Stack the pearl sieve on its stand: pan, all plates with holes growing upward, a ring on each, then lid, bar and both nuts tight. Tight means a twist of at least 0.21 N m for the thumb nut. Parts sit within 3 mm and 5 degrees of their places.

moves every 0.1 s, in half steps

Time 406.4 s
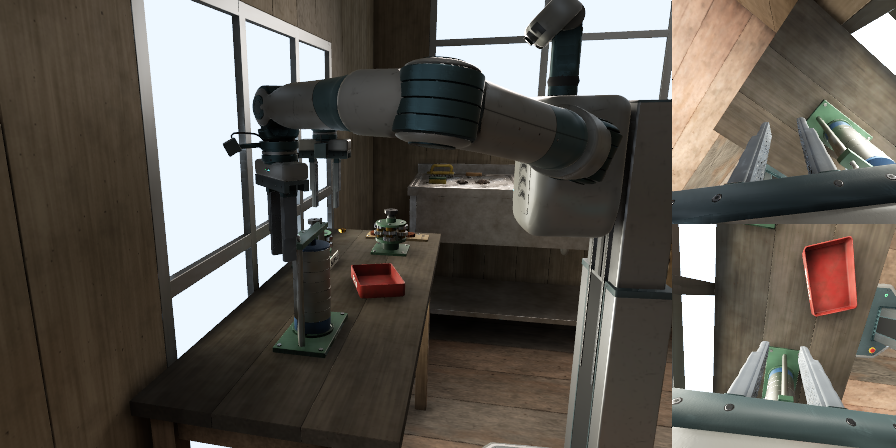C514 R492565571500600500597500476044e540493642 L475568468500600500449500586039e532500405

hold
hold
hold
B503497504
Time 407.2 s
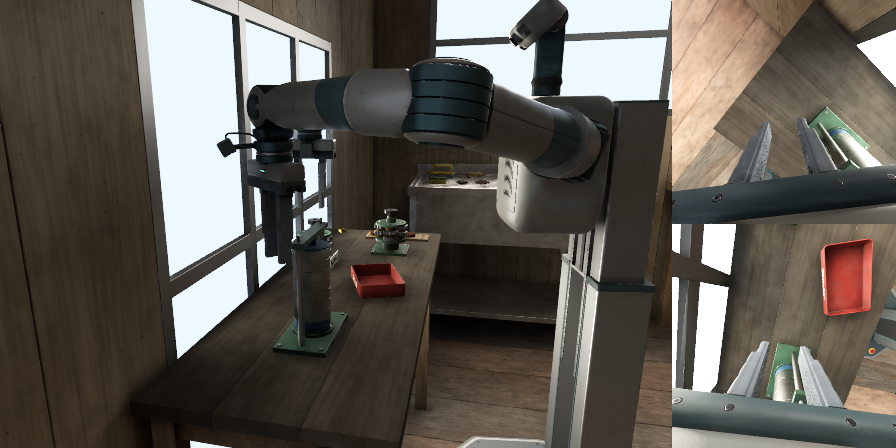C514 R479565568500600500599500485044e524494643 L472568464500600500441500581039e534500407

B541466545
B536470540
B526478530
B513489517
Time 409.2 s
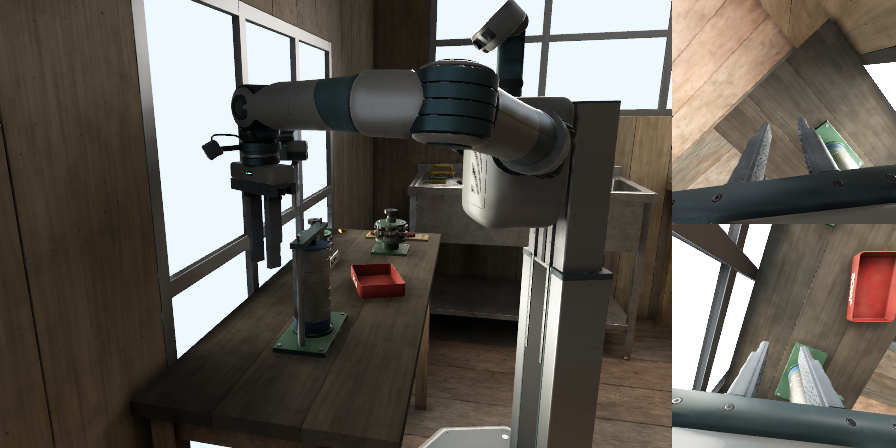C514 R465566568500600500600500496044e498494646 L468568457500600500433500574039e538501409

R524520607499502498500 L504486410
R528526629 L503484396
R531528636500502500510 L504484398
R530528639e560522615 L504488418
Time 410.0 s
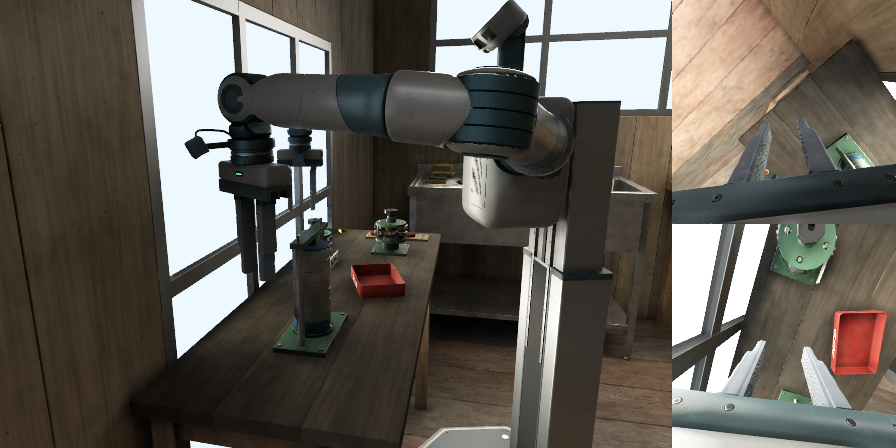C514 R473575611500600499600500495054e516501683 L468565435500600500433500574039e548503402

R532528641502502499500
R532528641e587528585 L501498502
R530528639e591526580
R530528639e595528574
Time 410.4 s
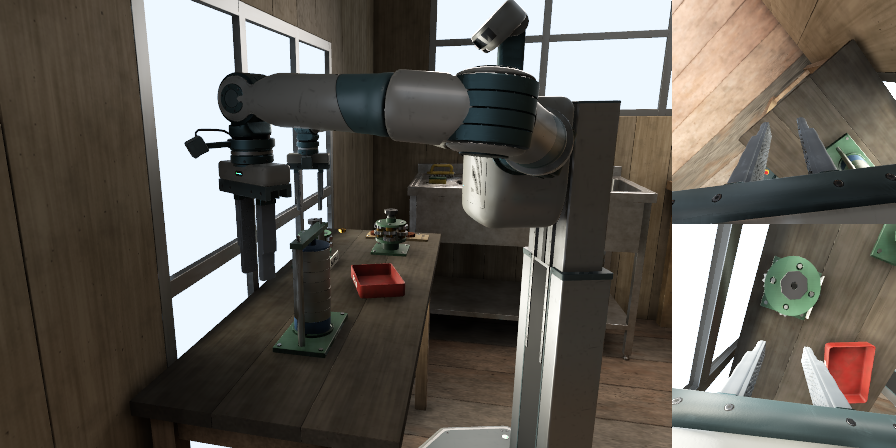C514 R478580635500600499600500494054e532506698 L468565435500600500433500574039e547503402

R530528639500502500500e593530566
R530530639
R532530638
R532532638502502499500
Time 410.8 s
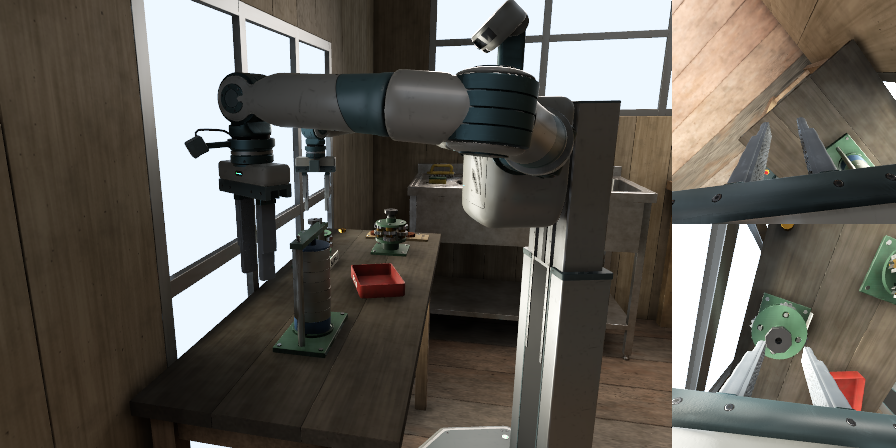C514 R482585655500600499600500493054e548511709 L468565435500600500433500574039e547503402

R532534638
R531536636503502500500
R530540635
R530544635501502502500
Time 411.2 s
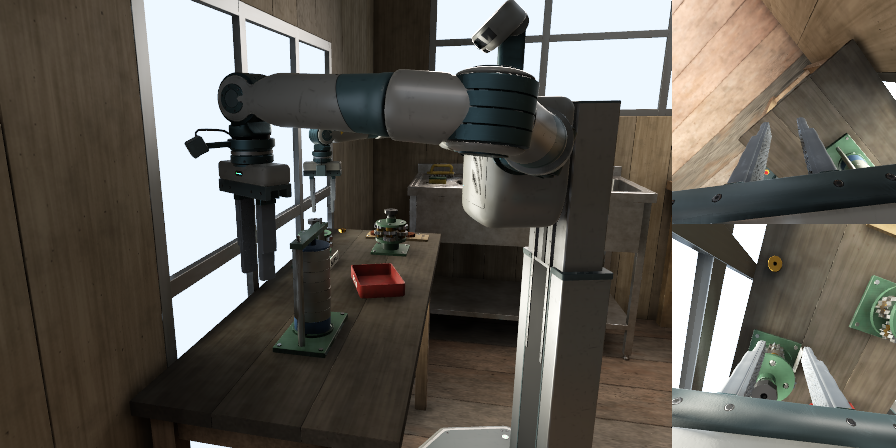C514 R487591678500600500600500492054e563517716 L468565435500600500433500574039e547503402

R530544635
R530544635
R530544635502502499500
R531544633
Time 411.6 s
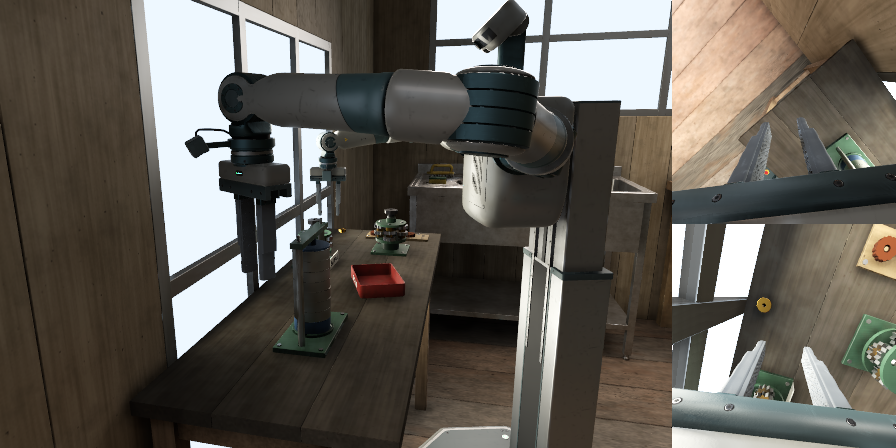C514 R492600703500600499600500491054e574520719 L468565435500600500433500574039e547503402

R531544633
R531544633501502502500
R531544633
R530544635
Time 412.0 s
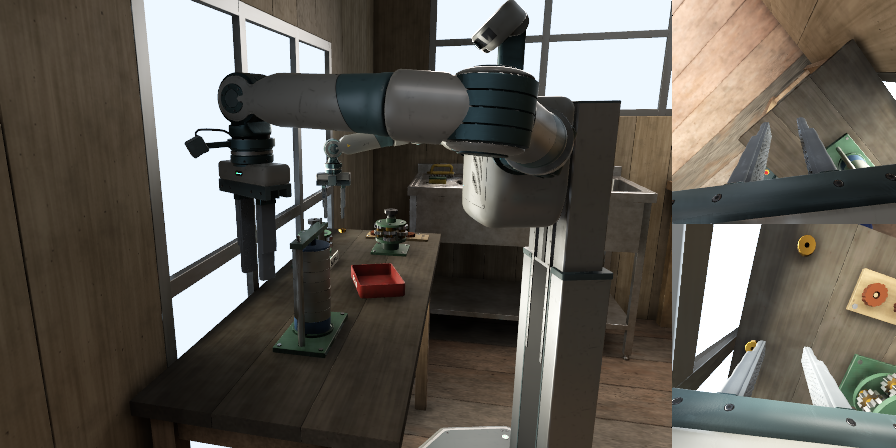C514 R496608725500600499600500490054e579522720 L468565435500600500433500574039e547503402

R528544633503502500500
R528544633
R528542633503502500500e470504497
R529540627e461506494
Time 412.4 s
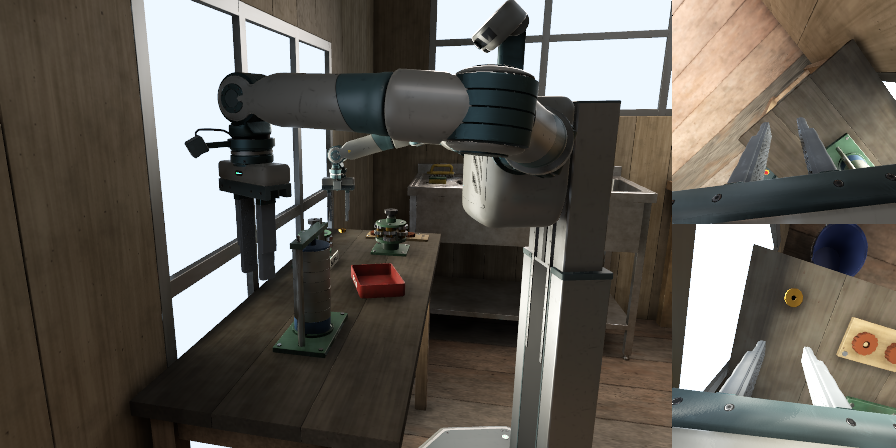C514 R501615747500600499599499489054e578523720 L468565435500600500433500574039e547503402

R526536620e451508491
R521530596e453510490
R515520568503502500500 Le494496505
R507508537
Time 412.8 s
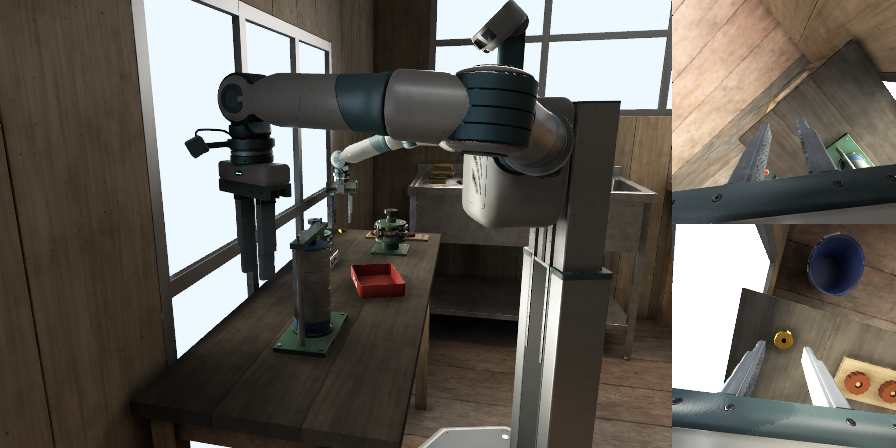C514 R504620762500600499599500489054e571525718 L468565435500600500433500574039e547503403

hold
hold
hold
hold
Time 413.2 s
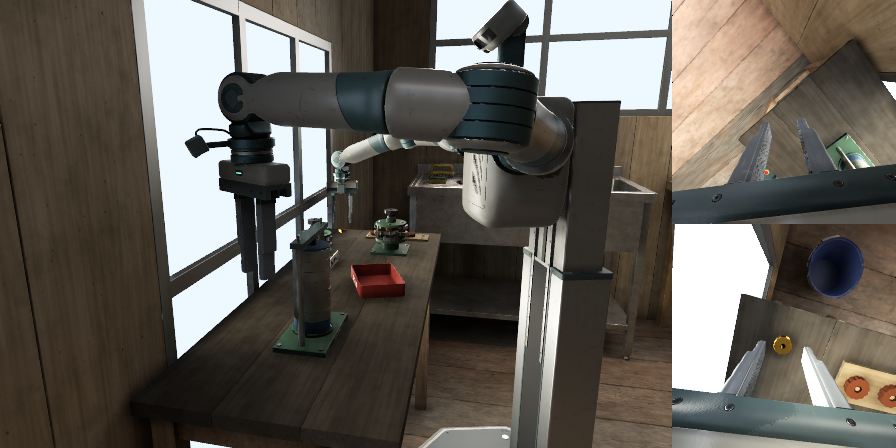C514 R504621764500600500599500488054e570525718 L468565435500600500433500574039e547503403

hold
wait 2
R501496494 L501500494
hold
hold
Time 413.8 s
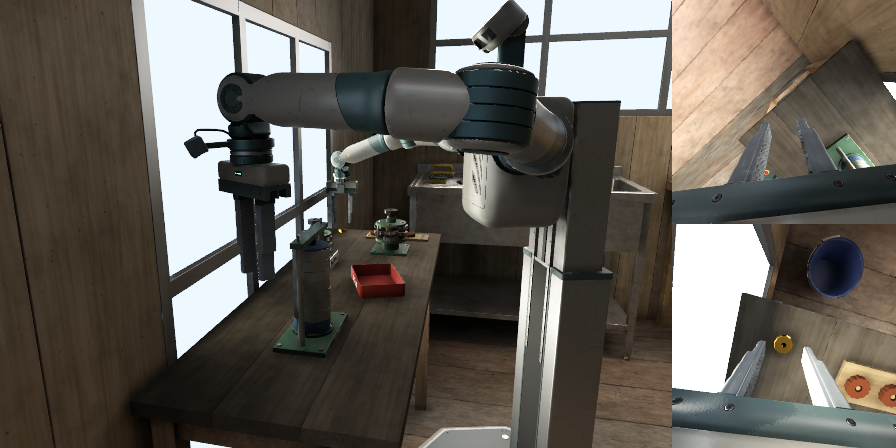C514 R504621764500600500599500488054e570525718 L468565435500600500433500574039e547503403

hold
hold
R502514499
R502530499
R502544499
